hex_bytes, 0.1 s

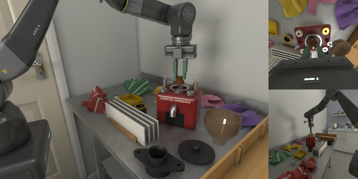R 169 195 644, 0 100 0, 87 0 -48, 23. Base. Camera 396, -2 35 94, 100 7 0

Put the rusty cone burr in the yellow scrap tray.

80080477B800800800E19800800800
